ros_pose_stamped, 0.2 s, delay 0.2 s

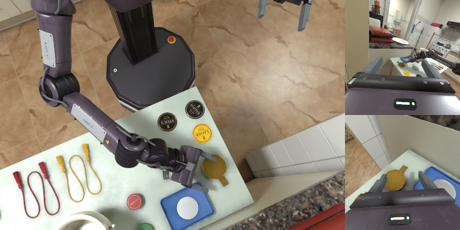R 665 -116 818, 60 53 -60, 66 -75 0, 89. L 417 245 1058, 72 -69 -7, -67 -71 20, 110. Camera 640 -230 1713, -22 13 -97, 51 86 0
right_pose: {position: {x: 0.6651, y: -0.1161, z: 0.8184}, orientation: {x: -0.836, y: -0.315, z: -0.420, w: 0.158}}
right_gripper: {position: 0.0885}
left_pose: {position: {x: 0.4174, y: 0.2448, z: 1.0580}, orientation: {x: 0.703, y: -0.203, z: 0.603, w: 0.319}}
left_gripper: {position: 0.1100}

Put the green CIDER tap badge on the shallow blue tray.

right_pose: {position: {x: 0.6934, y: -0.2044, z: 0.8184}, orientation: {x: -0.871, y: -0.163, z: -0.456, w: 0.088}}
right_gripper: {position: 0.0855}
left_pose: {position: {x: 0.4179, y: 0.2437, z: 1.0582}, orientation: {x: 0.703, y: -0.203, z: 0.603, w: 0.318}}
